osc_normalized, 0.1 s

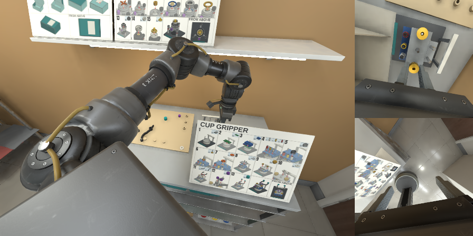R 528 -288 376, 0 0 -100, 0 -100 0, 110. L 622 220 130, 0 0 -100, 83 56 0, 24. Base. Head 44 44. Camera 110 57 638, 52 49 -70, 69 -73 0

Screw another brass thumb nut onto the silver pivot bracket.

[0.000, 0.000, 0.000, 0.000, 0.000, 0.000, -1.00, 0.000, 0.000, -0.013, 0.000, 0.000, 0.000, 0.99, 0.000, 0.000, 0.000, 0.000, 0.000]
